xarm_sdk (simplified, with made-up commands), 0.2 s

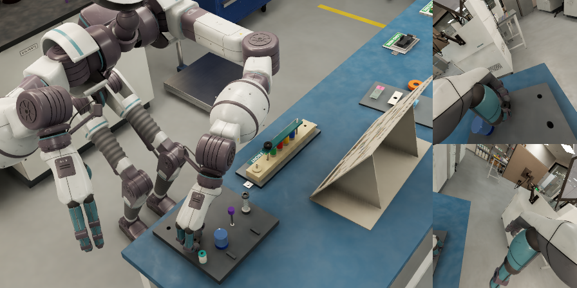R 703 -563 296, 0 1 -100, 86 -50 -1, 119, tips 21 -14 152, 30 130 154, 6 130 155. L 767 -344 40, -2 -1 -100, -31 95 0, 17, tips 21 -37 153, 34 -74 155, 9 -75 154. Base. Camera 1399 -837 1116, -53 51 -68, 74 67 -7
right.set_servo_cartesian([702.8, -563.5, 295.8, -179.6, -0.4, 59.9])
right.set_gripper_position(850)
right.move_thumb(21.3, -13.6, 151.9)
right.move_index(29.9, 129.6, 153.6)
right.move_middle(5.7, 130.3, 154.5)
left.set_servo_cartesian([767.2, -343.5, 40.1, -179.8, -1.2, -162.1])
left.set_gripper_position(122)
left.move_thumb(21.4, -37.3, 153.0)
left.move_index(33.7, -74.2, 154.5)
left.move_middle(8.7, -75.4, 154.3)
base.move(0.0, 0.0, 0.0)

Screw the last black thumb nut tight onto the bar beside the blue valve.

right.move_thumb(21.2, -13.5, 151.9)
left.set_servo_cartesian([767.2, -343.5, 40.0, -179.8, -1.2, -162.1])
left.set_gripper_position(3)
left.move_thumb(22.4, -48.5, 150.4)
left.move_index(32.7, -68.9, 152.9)
left.move_middle(9.2, -72.8, 152.6)
base.move(0.1, 0.0, 0.0)
